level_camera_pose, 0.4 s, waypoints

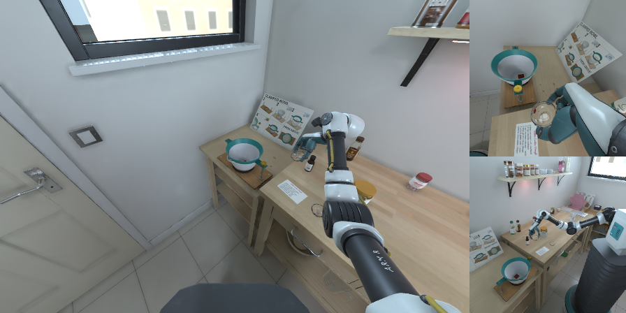R 291 467 536, -36 92 -18, -10 16 98, 34, tips 15 14 124, 15 80 125, 7 45 62, -10 43 56, -22 41 51. Base. Head 0 41. Camera 719, 0 66 75, 100 0 0
R573617384464592482490516598034t500500500i500500500m500500500r500500500l500500500 B500500500 E500500

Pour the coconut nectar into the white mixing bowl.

R573617384464592482490515598019t500513499i501487499l501500500 B479498366
